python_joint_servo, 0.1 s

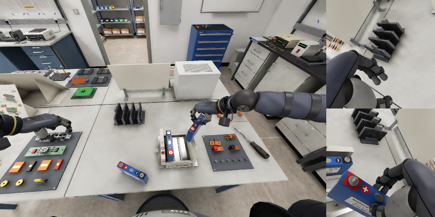R joints 110 67 -124 126 76 -36 16, 450 -190 222, 2 2 -100, 67 74 3, 21, tips 15 27 124, 24 64 126, 6 64 126, -10 42 56, -22 42 51. L joints 112 105 -113 122 97 -56 -21, 392 399 244, 1 0 -100, -82 58 0, 27, tips 15 -26 125, 24 -68 126, 6 -68 125, -10 -40 66, -22 -39 60. Torso joints 864. Base. Camera 130 -4 674, 67 -4 -74, -5 -100 0
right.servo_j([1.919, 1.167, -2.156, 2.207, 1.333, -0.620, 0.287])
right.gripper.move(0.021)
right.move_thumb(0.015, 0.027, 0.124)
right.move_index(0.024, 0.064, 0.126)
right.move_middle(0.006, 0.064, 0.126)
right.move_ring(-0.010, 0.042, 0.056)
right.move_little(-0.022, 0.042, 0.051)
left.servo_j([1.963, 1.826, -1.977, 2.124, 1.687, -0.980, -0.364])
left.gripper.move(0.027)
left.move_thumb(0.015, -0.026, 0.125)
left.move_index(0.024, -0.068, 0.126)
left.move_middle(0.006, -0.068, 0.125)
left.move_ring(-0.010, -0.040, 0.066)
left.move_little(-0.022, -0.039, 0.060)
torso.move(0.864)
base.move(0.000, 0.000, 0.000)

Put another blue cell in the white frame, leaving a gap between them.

right.servo_j([1.891, 1.156, -2.117, 2.191, 1.492, -0.616, 0.057])
right.gripper.move(0.006)
right.move_thumb(0.018, 0.053, 0.115)
right.move_index(0.022, 0.050, 0.122)
right.move_middle(0.005, 0.051, 0.120)
right.move_ring(-0.011, 0.042, 0.057)
left.servo_j([1.962, 1.829, -1.978, 2.124, 1.687, -0.979, -0.368])
left.move_middle(0.006, -0.068, 0.126)
left.move_little(-0.021, -0.039, 0.060)
